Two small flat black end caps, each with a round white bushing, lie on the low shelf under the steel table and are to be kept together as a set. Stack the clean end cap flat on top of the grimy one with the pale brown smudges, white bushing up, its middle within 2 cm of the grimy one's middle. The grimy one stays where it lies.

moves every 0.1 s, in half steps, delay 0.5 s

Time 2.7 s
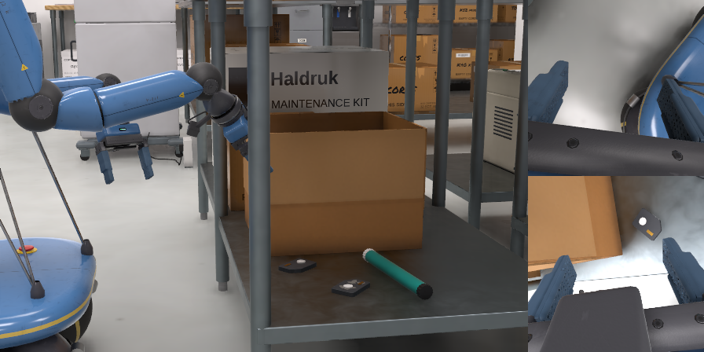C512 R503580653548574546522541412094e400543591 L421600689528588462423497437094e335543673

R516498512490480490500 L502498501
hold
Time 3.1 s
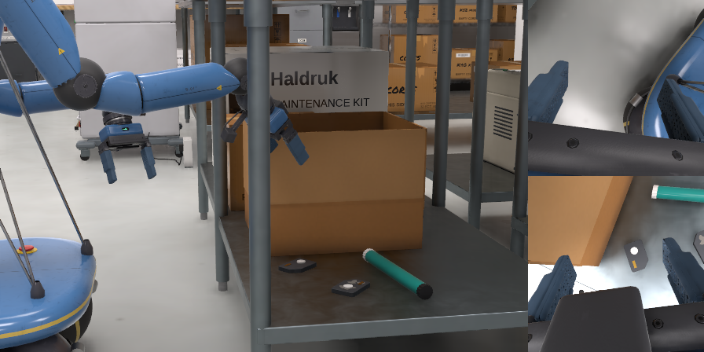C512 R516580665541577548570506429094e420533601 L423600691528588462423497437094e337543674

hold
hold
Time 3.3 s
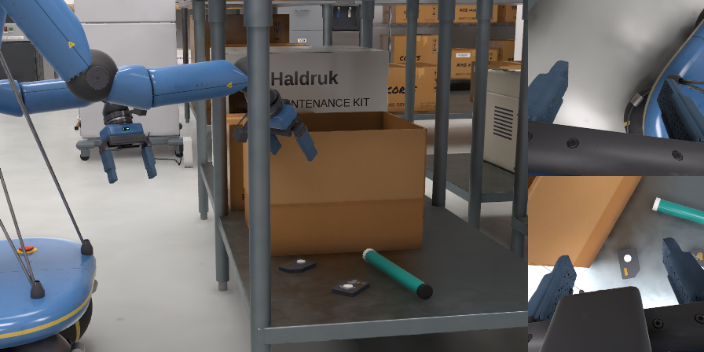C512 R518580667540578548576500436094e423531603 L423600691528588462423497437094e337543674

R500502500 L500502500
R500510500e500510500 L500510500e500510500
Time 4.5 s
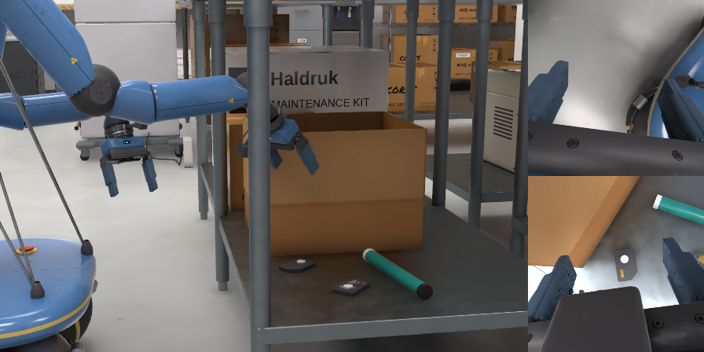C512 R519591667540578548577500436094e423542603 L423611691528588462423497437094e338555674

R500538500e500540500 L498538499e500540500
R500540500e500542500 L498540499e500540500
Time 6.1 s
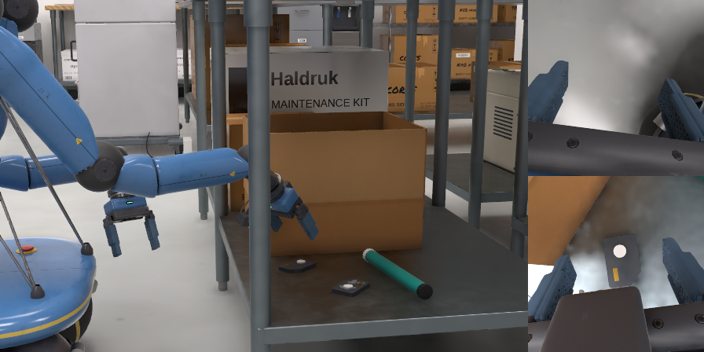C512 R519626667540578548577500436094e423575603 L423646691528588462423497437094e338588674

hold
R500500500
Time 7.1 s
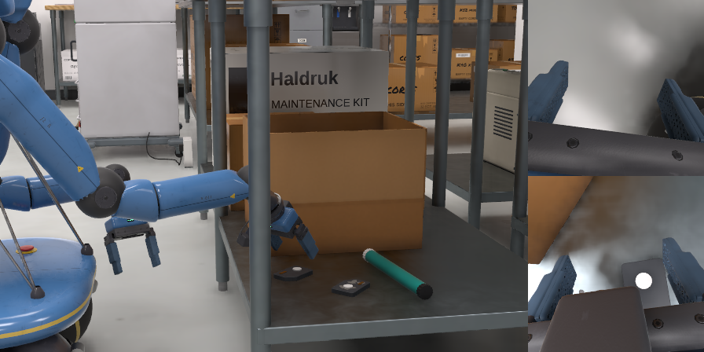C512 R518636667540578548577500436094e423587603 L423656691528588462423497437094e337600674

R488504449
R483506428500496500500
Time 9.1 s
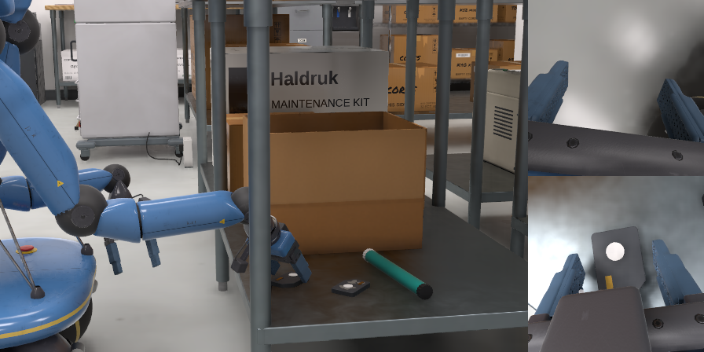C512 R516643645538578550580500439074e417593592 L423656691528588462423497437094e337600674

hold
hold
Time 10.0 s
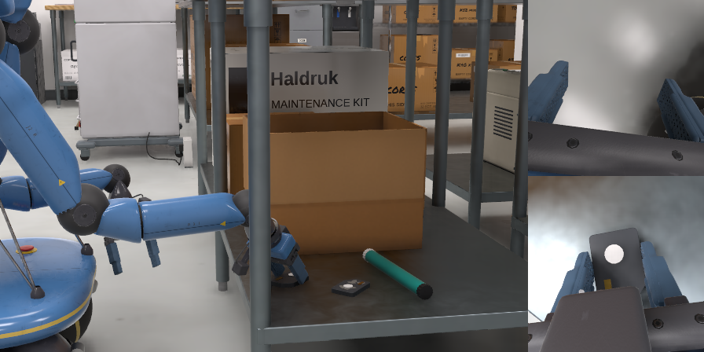C512 R516644646538578550579500439052e417593593 L423656691528588462423497437094e337600674

R548460478500526500500
R560474472500532500500
R560492472500532500500
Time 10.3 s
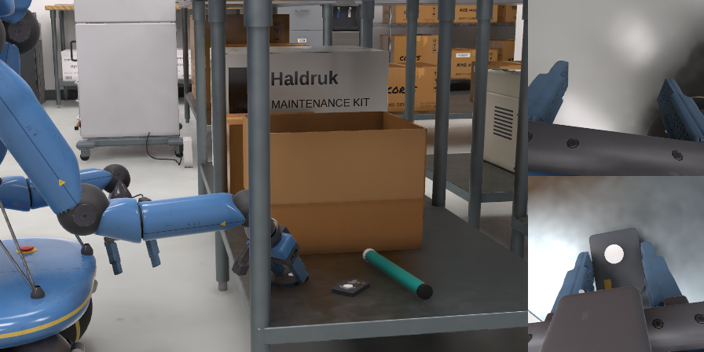C512 R516644646538578550580500439052e417593593 L423656691528588462423497437094e337600674

R548498478500526500500
R529498487500518500500
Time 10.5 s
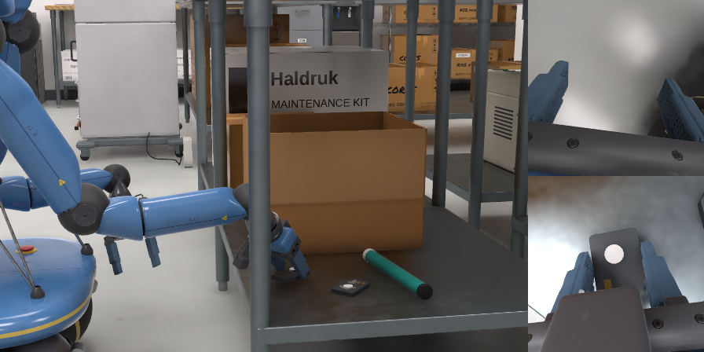C512 R518639645540578548577500436052e418592593 L423656691528588462423497437094e337600674

R513498492
hold
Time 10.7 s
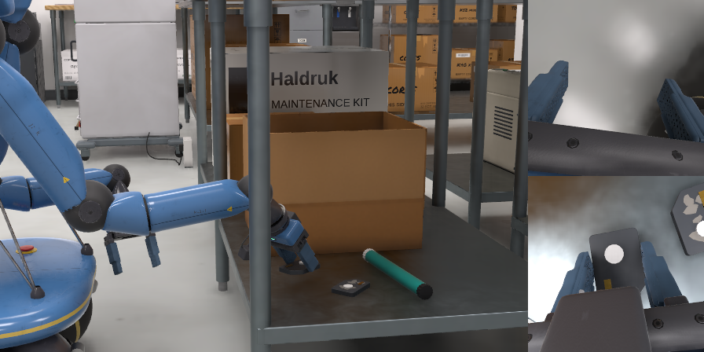C512 R523636643544578544571500429052e420591593 L423656691528588462423497437094e337600674

hold
R499500502
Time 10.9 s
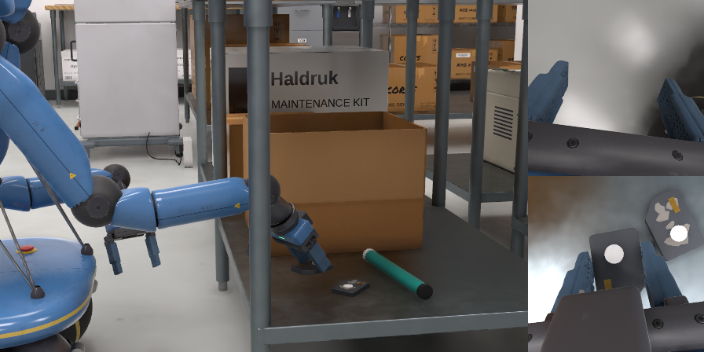C512 R530635640549578539562500422052e424589594 L423656691528588462423497437094e337600674

hold
hold
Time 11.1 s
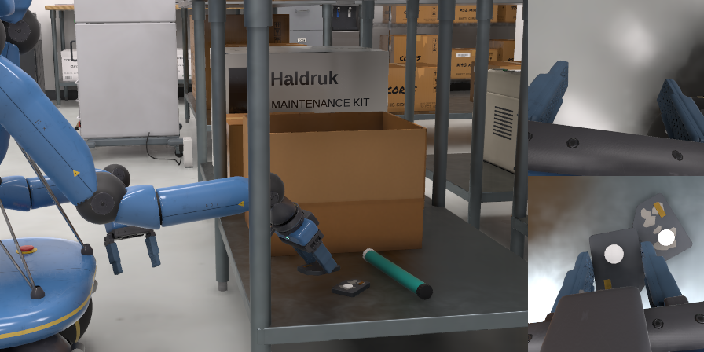C512 R532635639551578536558500418052e426588594 L423656691528588462423497437094e337600674

R509500494500506500500
R523500489500512500500
R540498480498522499500
R553500472498532499500
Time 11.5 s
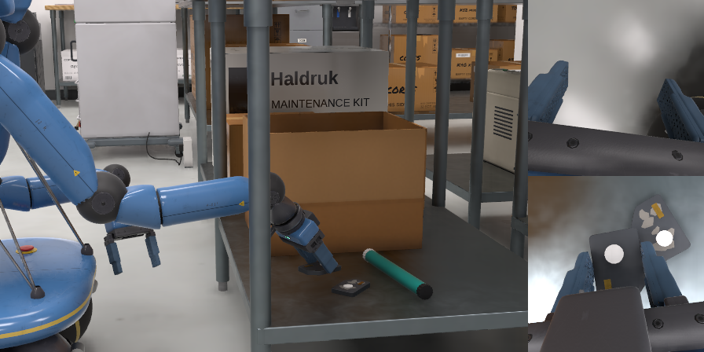C512 R532635639551578536558500418052e426587594 L423656691528588462423497437094e337600674

R556508472500534500500
R552516474501530498500
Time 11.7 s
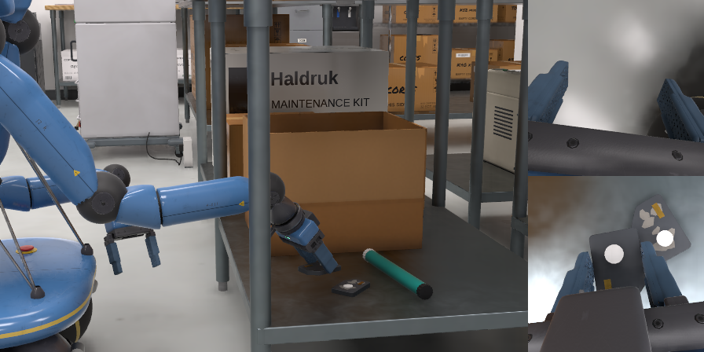C512 R533635638552578536556500417052e426587595 L423656691528588462423497437094e337600674

R532524484501518498500
R509526494500506500517
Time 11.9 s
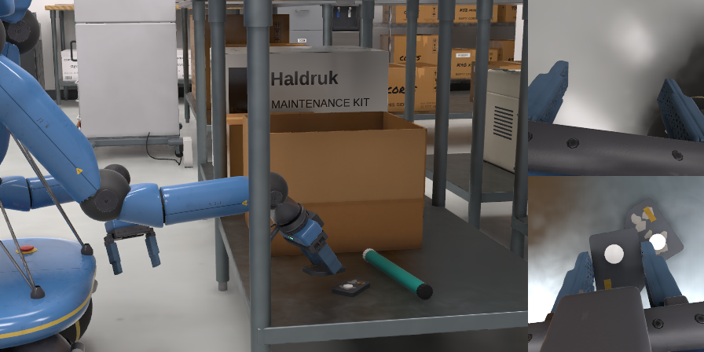C512 R536636637553578533552500415052e427586595 L423656691528588462423497437094e337600674

R500518500
R500506500
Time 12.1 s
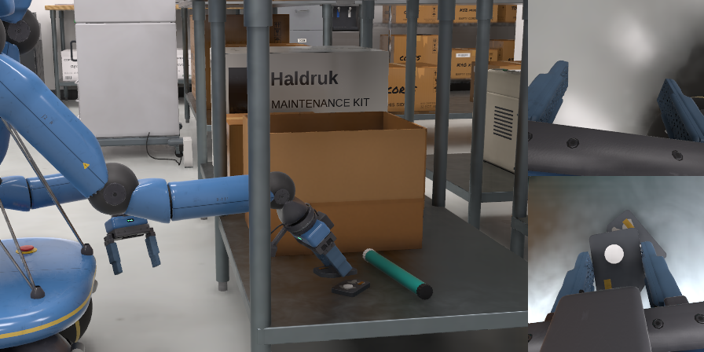C512 R544636633558578524538500408052e433581597 L423656691528588462423497437094e337600674

hold
hold
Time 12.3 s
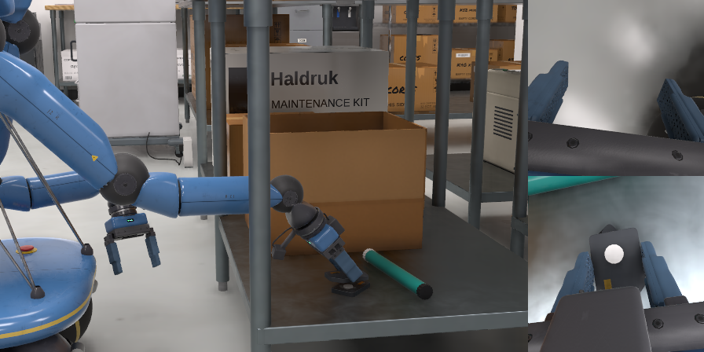C512 R547638631560578520532500405052e436579597 L423656691528588462423497437094e337600674

hold
hold
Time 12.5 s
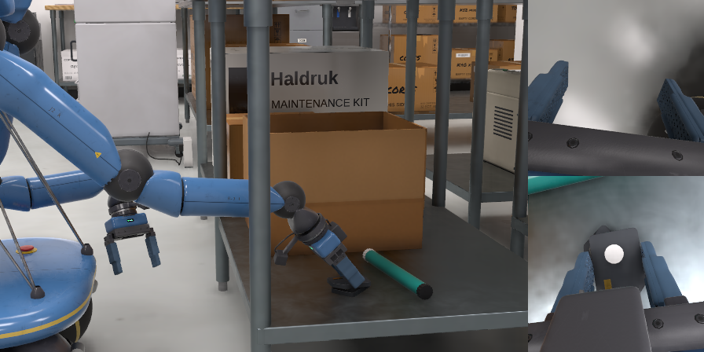C512 R548641631560578520531500405052e438578598 L423656691528588462423497437094e337600674

hold
R494490498500500500504
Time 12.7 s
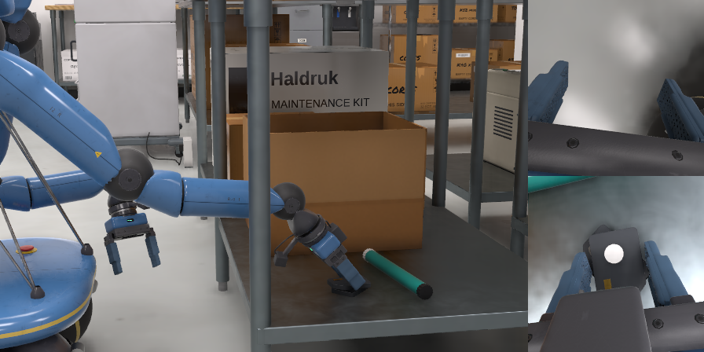C512 R548641631560578520531500405066e438577598 L423656691528588462423497437094e337600674

R485476497500502500513
R470458490
R458444486500500500522
R447442484
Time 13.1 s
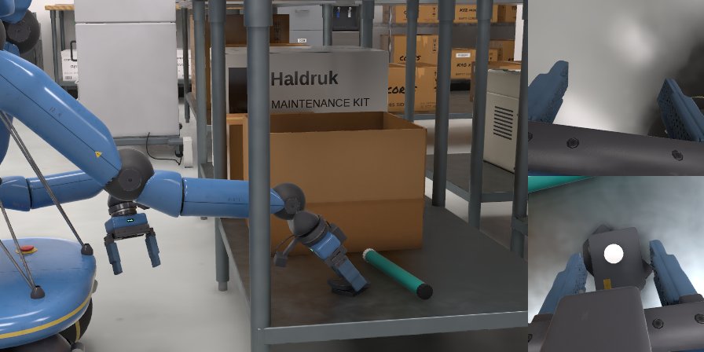C512 R548641631560578520531500405069e438577598 L423656691528588462423497437094e337600674

R446446482500500500516
R458460486
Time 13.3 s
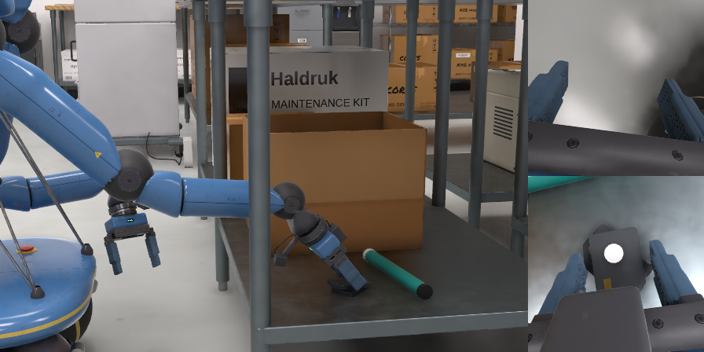C512 R547640631560578520531500405069e437578597 L423656691528588462423497437094e337600674

R474474491
R488488496
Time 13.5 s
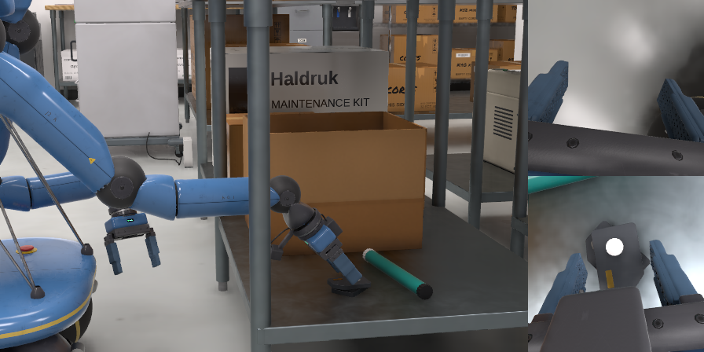C512 R544636630560578519530500405069e433582596 L423656691528588462423497437094e337600674

hold
hold
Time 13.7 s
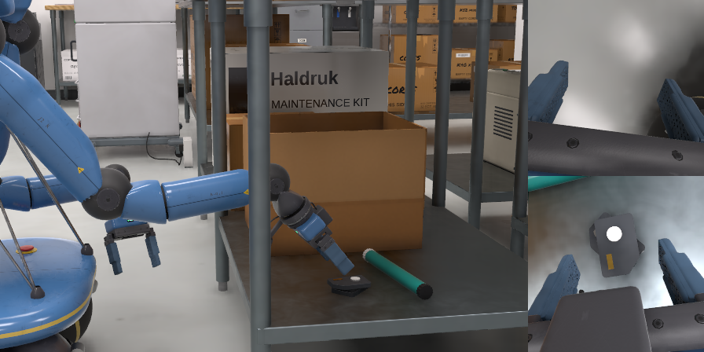C512 R537628628560578519530500405094e424589594 L423656691528588462423497437094e337600674

hold
hold
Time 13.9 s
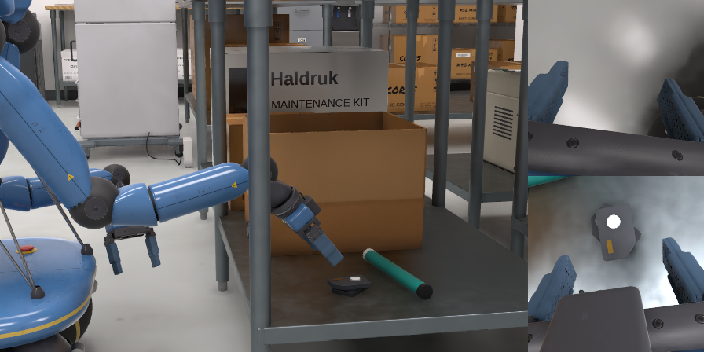C512 R533625626560578519530500405094e422590593 L423656691528588462423497437094e337600674

hold
hold
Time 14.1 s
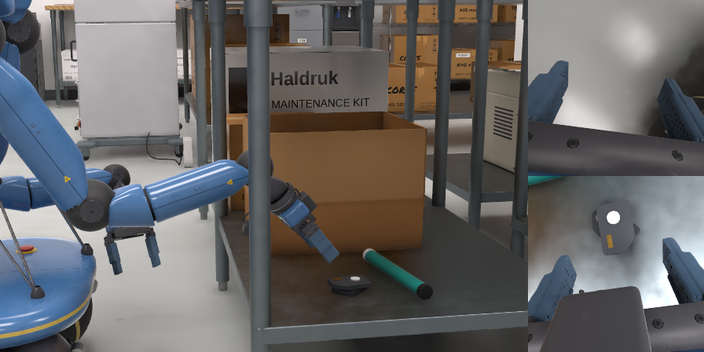C512 R532623626560578519530500405094e421591593 L423656691528588462423497437094e337600674

hold
hold
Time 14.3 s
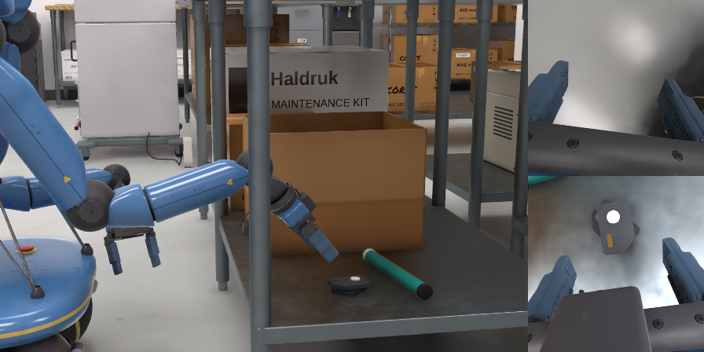C512 R532623626560578519530500405094e421591593 L423656691528588462423497437094e338600674

hold
hold
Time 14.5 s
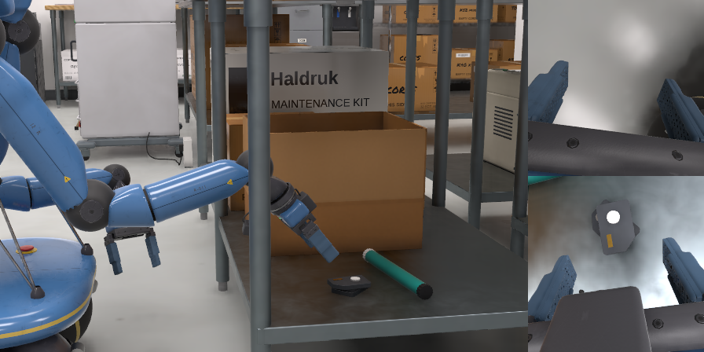C512 R532623626560578519530500405094e421591593 L423656691528588462423497437094e337600674

hold
hold
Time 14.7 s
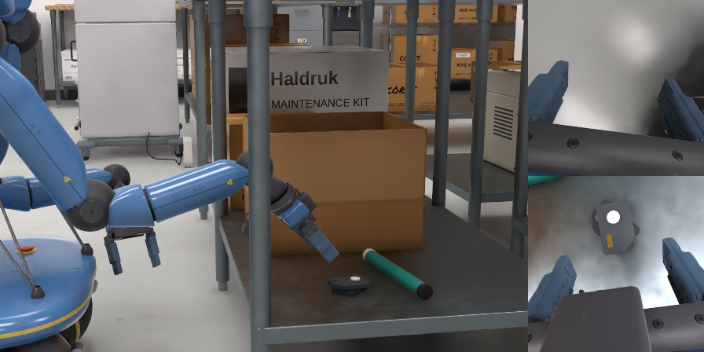C512 R532623626560578519530500405094e421591593 L423656691528588462423497437094e337600674

hold
hold
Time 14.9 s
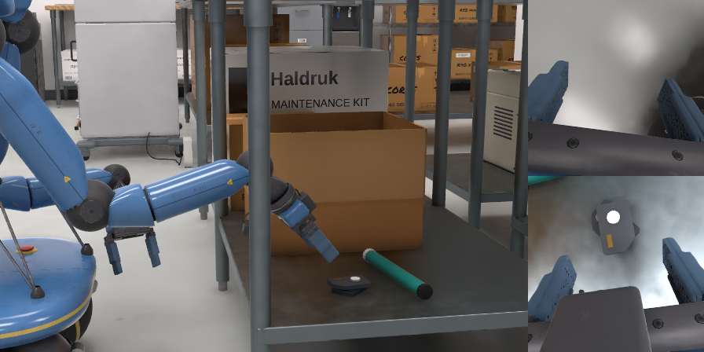C512 R532623626560578519530500405094e421591593 L423656691528588462423497437094e337600674

done
